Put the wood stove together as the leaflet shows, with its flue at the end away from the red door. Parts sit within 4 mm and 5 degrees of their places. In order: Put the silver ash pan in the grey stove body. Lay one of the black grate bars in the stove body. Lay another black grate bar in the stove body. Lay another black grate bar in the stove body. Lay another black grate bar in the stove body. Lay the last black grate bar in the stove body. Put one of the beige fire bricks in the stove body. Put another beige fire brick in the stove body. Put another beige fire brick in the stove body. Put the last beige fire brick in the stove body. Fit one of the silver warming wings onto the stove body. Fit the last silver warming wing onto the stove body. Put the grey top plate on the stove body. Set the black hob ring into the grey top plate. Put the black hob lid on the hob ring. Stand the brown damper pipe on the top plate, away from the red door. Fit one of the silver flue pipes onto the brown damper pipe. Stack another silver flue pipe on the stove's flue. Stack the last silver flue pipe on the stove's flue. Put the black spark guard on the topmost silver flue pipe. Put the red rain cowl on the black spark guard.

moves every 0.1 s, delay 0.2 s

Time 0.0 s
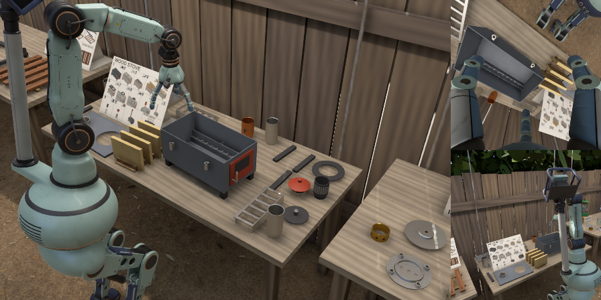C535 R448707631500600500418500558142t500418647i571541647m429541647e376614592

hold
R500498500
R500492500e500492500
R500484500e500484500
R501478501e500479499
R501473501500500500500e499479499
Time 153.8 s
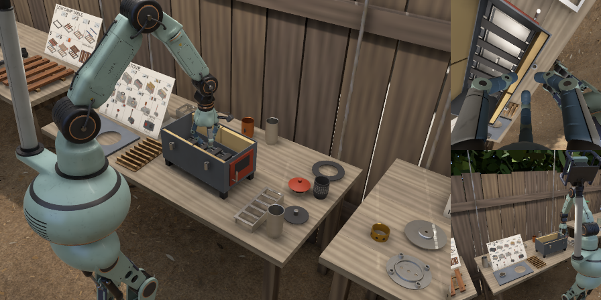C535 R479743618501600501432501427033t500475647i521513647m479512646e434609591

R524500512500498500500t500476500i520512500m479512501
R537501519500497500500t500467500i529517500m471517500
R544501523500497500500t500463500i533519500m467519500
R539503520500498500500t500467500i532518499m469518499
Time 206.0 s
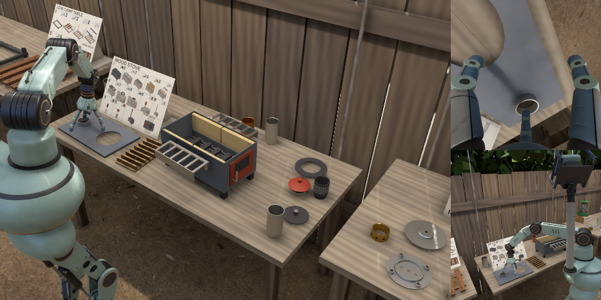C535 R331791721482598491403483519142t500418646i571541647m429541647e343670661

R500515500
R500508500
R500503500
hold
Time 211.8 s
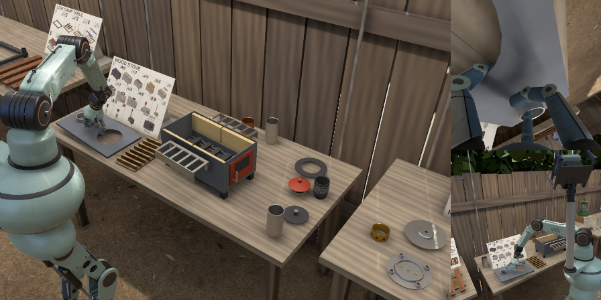C535 R333795720458589515411456512079t500440645i485491614m447536647e354667660

R503494498507501506500
R504493499507501506500
R503491499
R502487500
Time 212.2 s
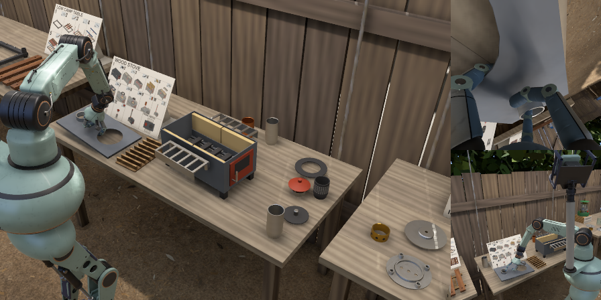C535 R333794719452585521414449509076t500443645i485491614m448536647e357666659

R498488503499501498500
R495491507496502495500
R493495509494502492500
R494496509493502491500
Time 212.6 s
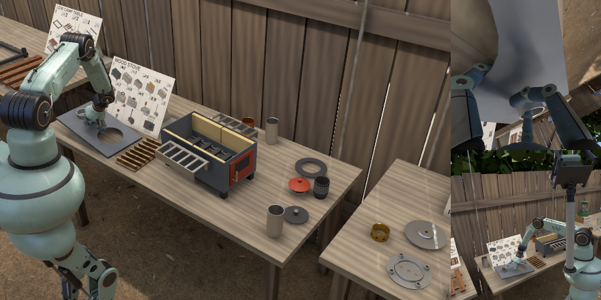C535 R333791720451584523415447510076t500442645i485491614m449535647e358664659

hold
R500495502
R501495499500500497500
R501495499
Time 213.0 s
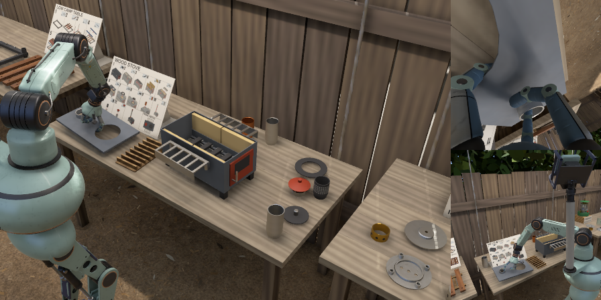C535 R331791723458589516412455516076t500442645i485491614m449535647e353665660

R501496499
R501495499501500497500
R501488499
R501478498
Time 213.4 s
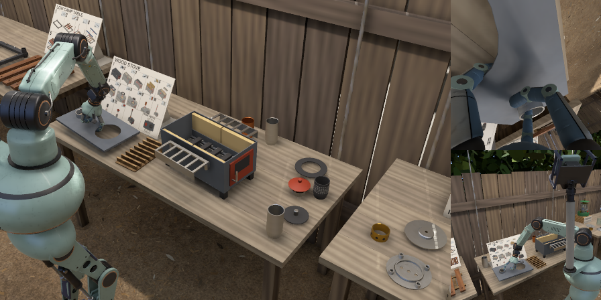C535 R331791723458589516412456516076t500442645i485491614m449535647e353665660

R503467497500500497500
R506460495
R510454494500500497500
R515452491
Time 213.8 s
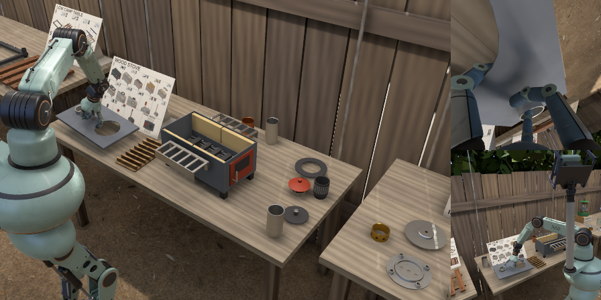C535 R331784723459590517411457516076t500442645i485491614m449535647e353658658

R520454488
R525457485
R529462483499500497500
R532466481
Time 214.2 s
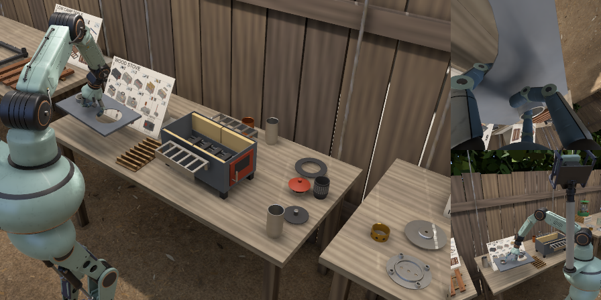C535 R337765720460590517411457516076t500442645i485491614m449535647e356642653

R535470480
R537474479
R539478478499500497500
R540480477
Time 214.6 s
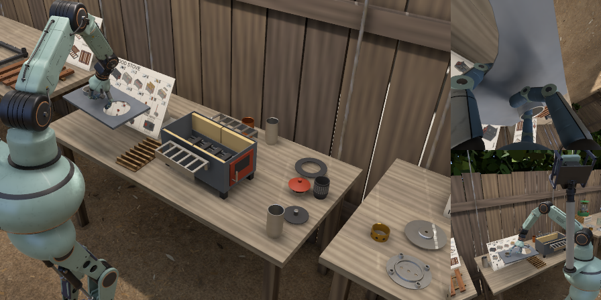C535 R351752712460590516411458517076t500442645i485491614m449536647e362630645

R541483478
R541486477
R541488477500500497500
R542490477
